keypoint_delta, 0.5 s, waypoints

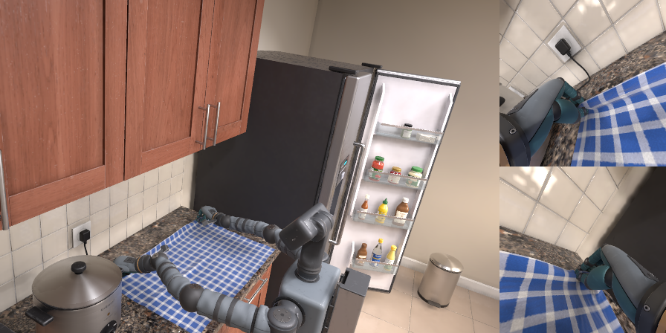R -128 950 1672, -43 80 43, -43 -60 68, 0, tips 17 45 123, 23 52 126, 5 46 125, -13 47 121, -27 49 109. L -374 949 1165, -39 91 10, 89 41 -22, 0, tips 13 -44 124, 22 -50 125, 5 -51 126, -13 -47 121, -27 -49 109. Camera 1886, 5 35 94, 99 -14 0

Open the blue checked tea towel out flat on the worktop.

R498500504520526471481472532t498468500i497527498m500530500r500528500l500527500 L488503503537517491461482509t502530500i498474499m498478499r501477500l499475501
